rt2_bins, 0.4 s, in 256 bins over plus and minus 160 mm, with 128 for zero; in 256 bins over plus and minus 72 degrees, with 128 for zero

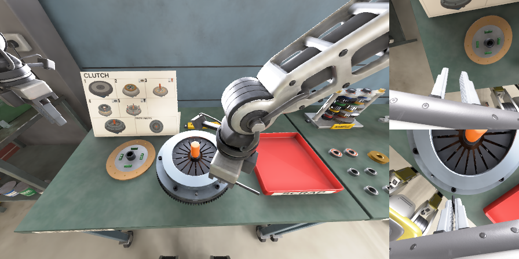R 268 -71 178, -1 0 -100, 88 -47 -1, 5. L 419 419 233, 0 0 -100, -34 -94 0, 24. Base. Head 0 45. Camera 121 0 490, 71 0 -71, 0 -100 0

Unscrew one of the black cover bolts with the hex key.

0 128 127 103 128 128 139 254 128 128 128 128 128 128 200 128 128 128 128 128
